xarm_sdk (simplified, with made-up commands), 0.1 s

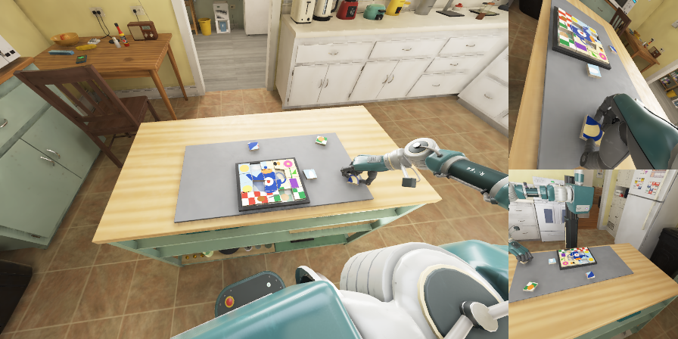R 328 -512 14, 0 0 -100, 74 67 0, 20, tips 17 22 106, 17 69 107, 6 44 73, -10 40 64, -21 39 58. Base. Camera 120 -31 579, 55 -19 -81, -33 -94 0
arm.set_servo_cartesian([328.3, -511.9, 14.5, 179.9, 0.2, 132.4])
arm.set_gripper_position(177)
arm.move_thumb(16.8, 21.5, 106.1)
arm.move_index(17.5, 69.3, 107.0)
arm.move_middle(6.2, 43.8, 72.5)
arm.move_ring(-9.8, 40.1, 64.1)
arm.move_little(-21.2, 38.9, 57.9)
base.move(0.0, 0.0, 0.0)

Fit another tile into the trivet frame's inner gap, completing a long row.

arm.set_servo_cartesian([328.4, -511.9, 14.6, 179.9, 0.2, 132.4])
arm.set_gripper_position(42)
arm.move_thumb(16.8, 25.3, 105.4)
arm.move_index(17.7, 64.8, 105.9)
arm.move_middle(6.2, 43.8, 69.7)
arm.move_ring(-9.8, 40.1, 61.2)
arm.move_little(-20.3, 39.4, 55.3)
base.move(0.1, 0.0, 0.0)
